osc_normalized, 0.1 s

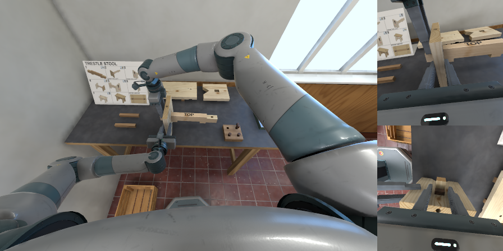R 631 111 151, -1 -6 -100, 99 -10 0, 46. L 554 89 124, 94 -9 -34, -10 -99 0, 26. Base. Head -4 54. Camera 129 -3 702, 58 -4 -81, -7 -100 0

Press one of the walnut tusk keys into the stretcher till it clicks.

[0.001, 0.023, 0.074, 0.062, -0.010, -0.035, 0.28, 0.000, 0.000, 0.000, 0.000, 0.000, 0.000, 0.76, 0.000, 0.000, 0.000, 0.000, 0.000]
